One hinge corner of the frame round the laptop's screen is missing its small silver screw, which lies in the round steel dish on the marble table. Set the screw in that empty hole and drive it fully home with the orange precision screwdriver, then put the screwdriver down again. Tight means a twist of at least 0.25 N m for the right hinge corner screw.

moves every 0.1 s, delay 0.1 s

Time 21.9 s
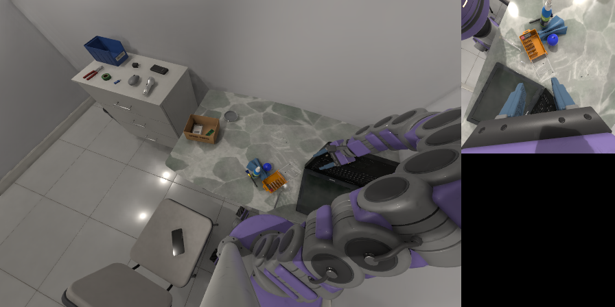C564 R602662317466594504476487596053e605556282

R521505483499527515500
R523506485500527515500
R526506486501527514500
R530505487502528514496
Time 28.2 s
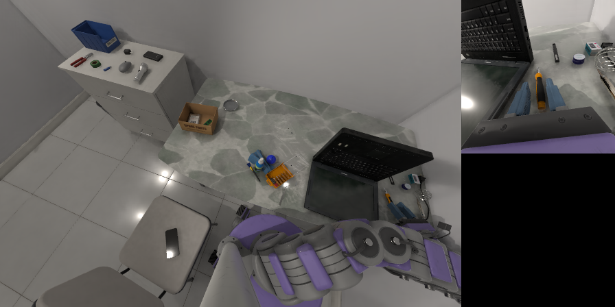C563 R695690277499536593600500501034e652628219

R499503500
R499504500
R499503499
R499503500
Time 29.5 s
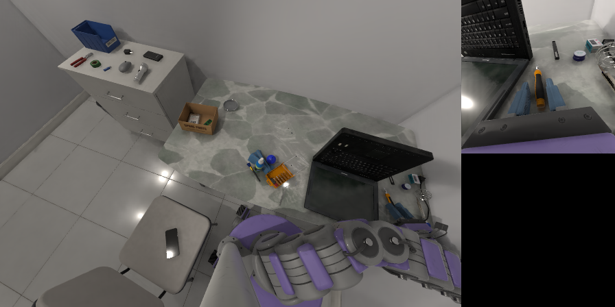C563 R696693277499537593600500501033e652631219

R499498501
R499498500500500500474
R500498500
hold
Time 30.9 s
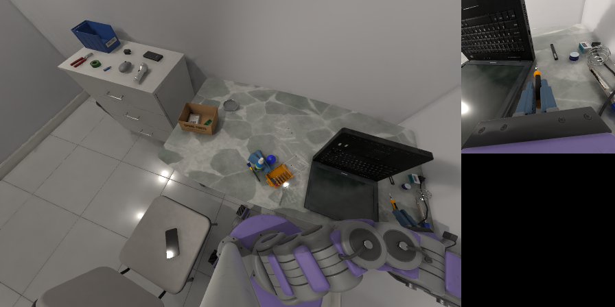C563 R690685266508537592600499491015e645618210

R476499455500509500500e479487449
R475498454500509501500e477488447
R477499457500508500500e476493452
R482506467500505500500e485501466
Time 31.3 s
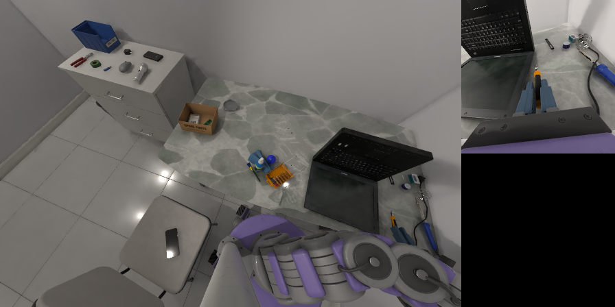C563 R680685249521536591597500478015e635612190

R490512480500503500500
R495513492
R498511498
R499506499
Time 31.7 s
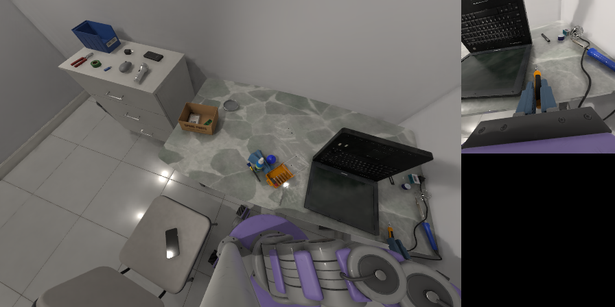C563 R675690240526536590596499472015e630615181

R499501499
hold
hold
hold
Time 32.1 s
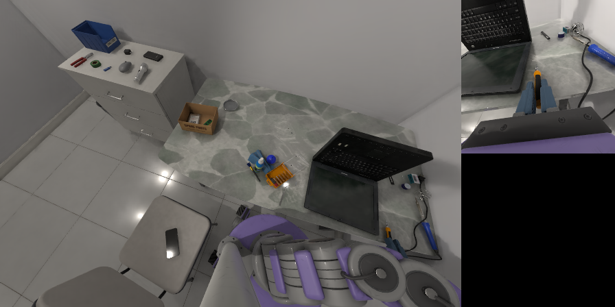C563 R675692239526536590596500472015e631616182

hold
R499500500
R499501500
R499502500
R499501500
R499498500
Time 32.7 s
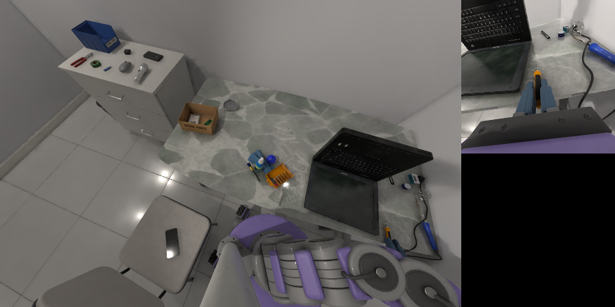C563 R675693239526536590596500472015e631617182

hold
hold
hold
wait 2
R499498500500500500512
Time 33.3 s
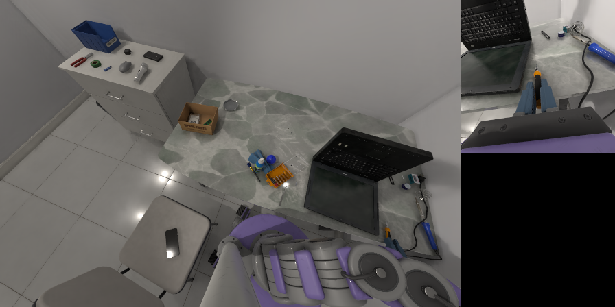C563 R675693239526536590596500472015e631617182

hold
R499498499
hold
R499498500
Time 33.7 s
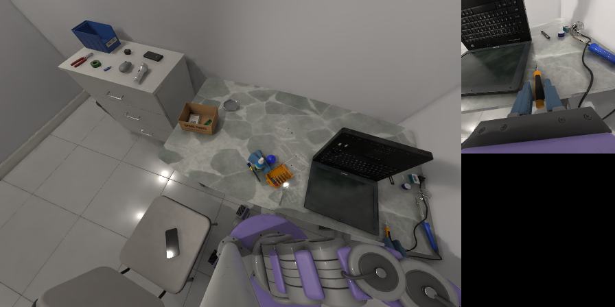C563 R675692239526536589596500472027e631617182

R500498502503500499500
R500497504507500498500
R500497506511500497500
R501496508513500496500
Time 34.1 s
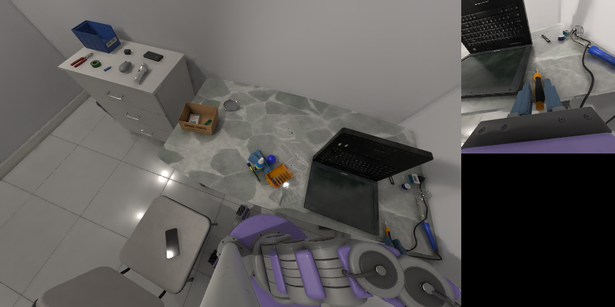C563 R676692241526530592596500472027e631619183

R502498511514500496500
R502498514514500496500
R502500514512500497500
R502499513509500497500
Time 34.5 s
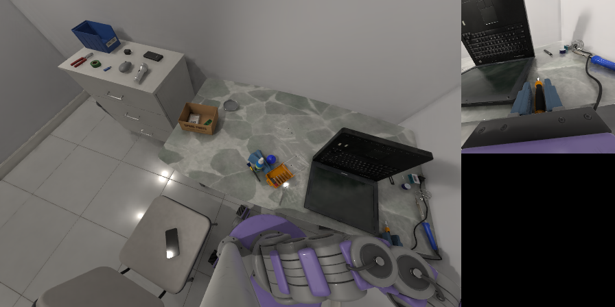C563 R677691245528510596596500472027e634631187

R501500509507500498500
R500497505505501499500e503510502
R499498502e502504499
Re503501498
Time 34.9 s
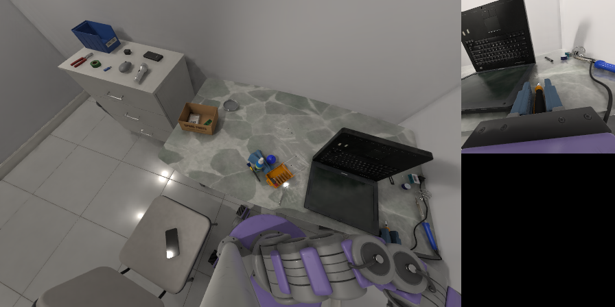C563 R678692249528501596596500472027e636638190

hold
hold
hold
hold
R499499500
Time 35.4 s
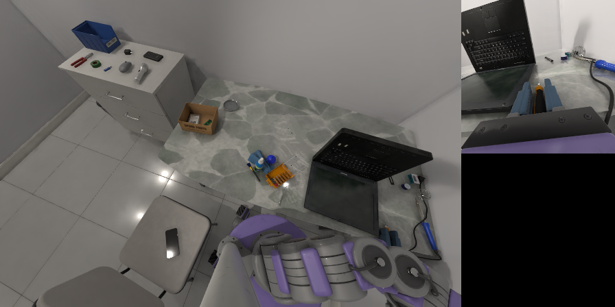C563 R678692249528501596596500472027e636638189

R499500500
R499501500
R499502500
R499502500
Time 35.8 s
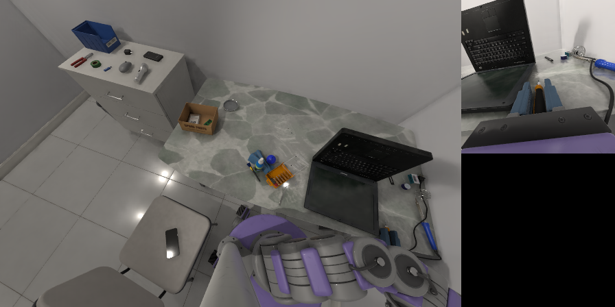C563 R678693249528501596596500472027e636639189

R499498500
hold
hold
hold
hold
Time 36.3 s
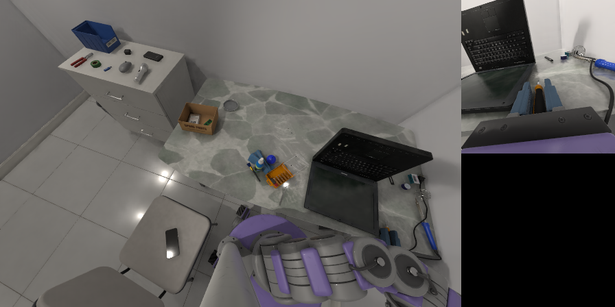C563 R678693249528501596596500472027e636639189

hold
R499498501500499499500
R500497503
R500497504
R499498503501500500500
hold
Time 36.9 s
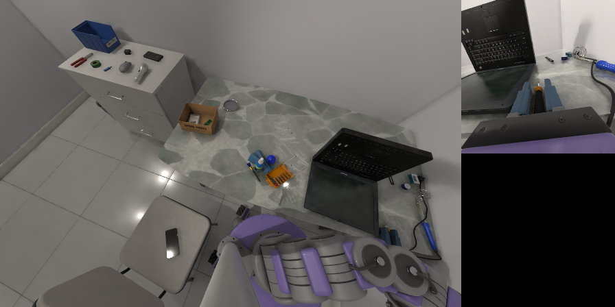C563 R679692250528501596596500472027e637639190

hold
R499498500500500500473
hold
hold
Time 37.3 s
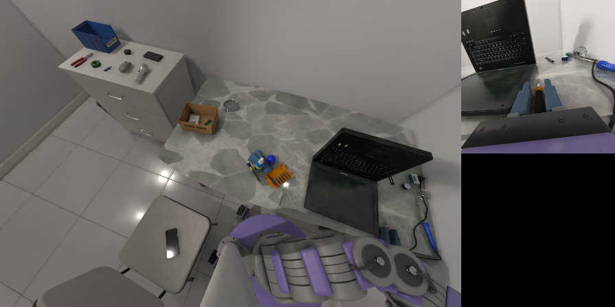C563 R678692250527500596596500473023e637639190

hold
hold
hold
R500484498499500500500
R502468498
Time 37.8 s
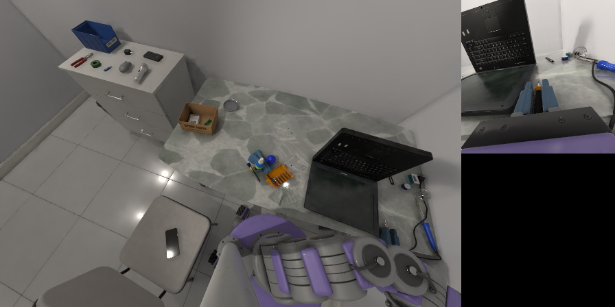C563 R678692250527500596596500473019e637639190

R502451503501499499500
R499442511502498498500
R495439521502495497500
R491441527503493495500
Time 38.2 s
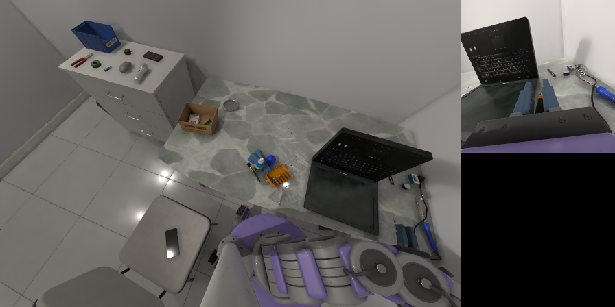C563 R679671254526499597597499474021e635623187

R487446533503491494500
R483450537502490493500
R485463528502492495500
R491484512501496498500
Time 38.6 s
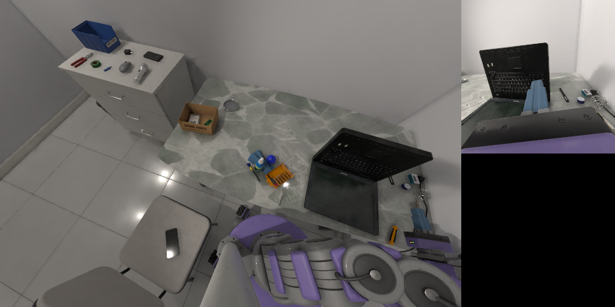C563 R674649268513495599599491486000e634606191

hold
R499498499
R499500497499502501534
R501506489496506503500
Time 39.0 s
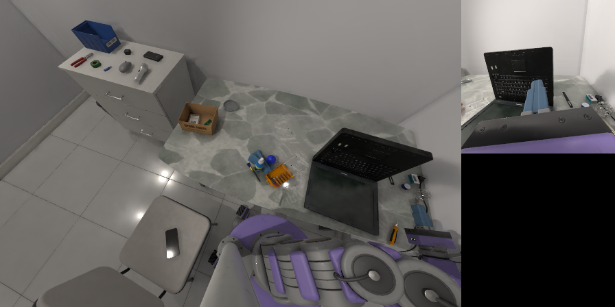C563 R673648269512495599599490488000e634603192

R504512479493510504500
R506518471490515506500
R507521467488517508500
R506521465488518509500
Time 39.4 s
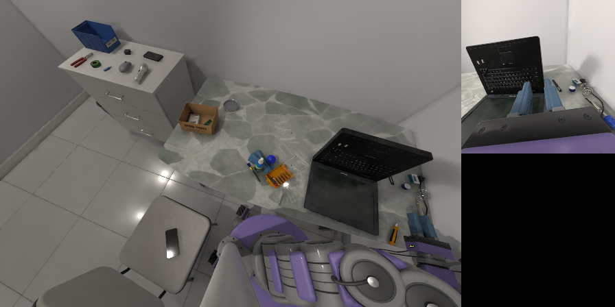C563 R675654260529507595596496471032e628602185

R507522464487518508500
R506523464487518508500e479491481
R506525467488516508500e485494487
R503530474491512507500e492503493
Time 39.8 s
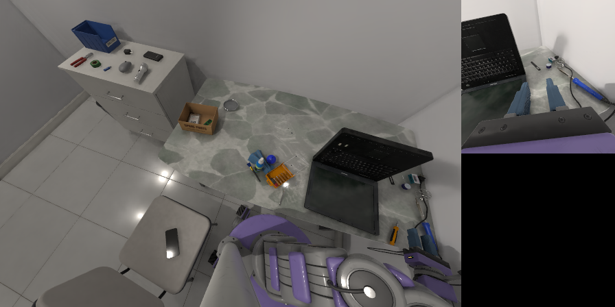C563 R679664245551528581585500447034e617599175

R503532483494508504500e502513499
R501532492e508518503
R500526498e512518505
R499519500e509513504
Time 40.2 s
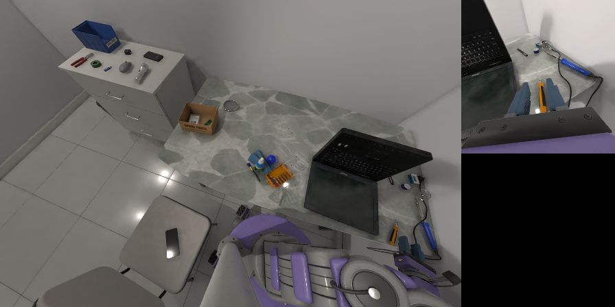C563 R680679239556536574580500439034e616605173

R499509501e506507503
R498503501e503502501
hold
hold
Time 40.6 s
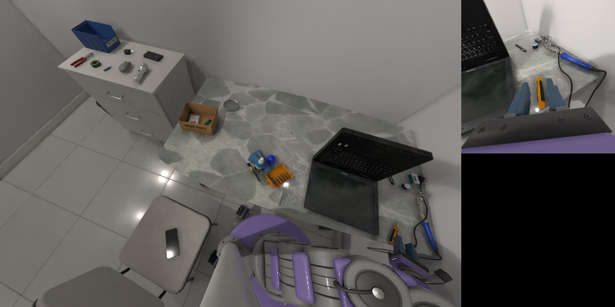C563 R680683239557536574579500439034e619608174

hold
R501503502
R502507504499500500497
R503512506499501500500
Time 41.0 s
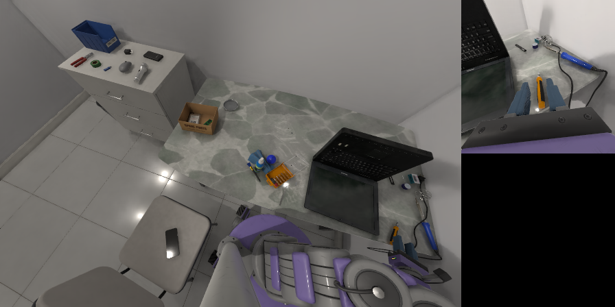C563 R680684240556536574580500439034e620609175

R504514508
R503513506
R501510502500500500497
R499507500
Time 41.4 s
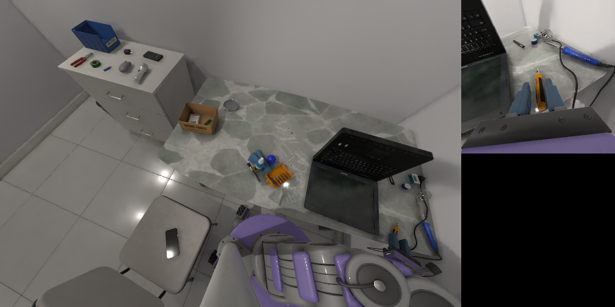C563 R682690242557537574579500439028e622613179

R499505500
R499502499
hold
R499498500500500500472
